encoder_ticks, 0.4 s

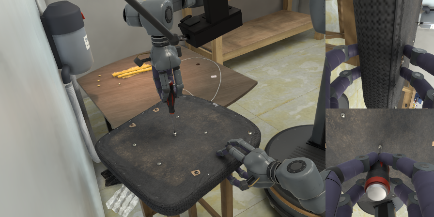R joints 77 54 -70 76 -99 97 -45, 679 -324 374, 0 0 -100, -42 -91 0, 0, tips 23 -10 176, 22 8 174, -22 7 174, -22 -10 174. L joints 39 15 -51 49 -69 67 -100, 648 -111 167, -11 -90 -42, -5 -42 91, 63, tips 22 46 175, 22 -37 175, -22 -36 175, -22 45 175. Torso joints 525. Camera 1243 319 873, -53 -65 -54, -71 69 -14
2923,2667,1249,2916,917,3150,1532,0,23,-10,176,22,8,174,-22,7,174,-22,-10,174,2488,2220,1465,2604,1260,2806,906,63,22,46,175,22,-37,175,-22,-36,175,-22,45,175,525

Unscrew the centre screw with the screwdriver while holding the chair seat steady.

2926,2665,1244,2916,917,3152,2061,0,22,0,171,23,-8,167,-21,-7,167,-21,7,167,2492,2222,1460,2606,1251,2803,910,49,22,15,166,23,6,158,-21,7,155,-21,-3,161,526
